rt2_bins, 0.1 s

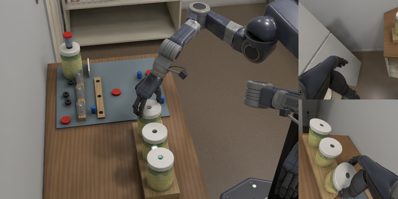R 509 -311 1026, 0 0 -100, 99 15 0, 83, tips 14 -3 124, 24 96 125, 6 96 125, -10 41 57, -21 40 52. L 355 237 1084, 0 0 -100, -94 -34 0, 96, tips 15 12 123, 21 -106 124, 4 -106 125, -13 -107 122, -28 -104 102. Base. Camera 1147 697 2158, -39 -62 -67, -84 54 0

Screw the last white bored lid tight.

0 128 128 127 128 128 93 72 128 128 128 128 128 128 128 128 128 128 128 128 128 128 128 128 128 128 128 128 128 0 128 128 128 128 128 128 128 128 128 128 128 128 128 128 128 128 128 128
